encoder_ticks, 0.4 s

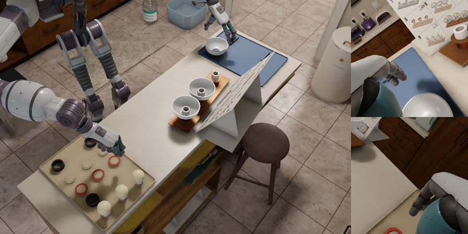R joints 98 61 -84 97 80 -47 5, 780 -297 91, 1 2 -100, 85 53 2, 36, tips 21 19 154, 21 97 154, 9 55 93. L joints 110 106 -99 129 58 -52 44, 492 540 118, 0 0 -100, -98 -18 0, 119, tips 22 25 145, 30 -140 147, 6 -141 148. Torso joints 488. Camera 1557 -551 1267, -50 38 -78, 60 80 0
3165,2739,1093,3150,2960,1514,2106,36,21,19,154,21,97,154,9,55,93,3302,3254,917,3515,2710,1462,2553,119,22,25,145,30,-140,147,6,-141,148,488

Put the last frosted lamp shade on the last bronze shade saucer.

3161,2738,1091,3147,2960,1517,2105,36,22,19,154,21,97,155,9,54,93,3305,3236,836,3501,2632,1508,2603,119,22,25,146,30,-140,147,6,-141,148,490
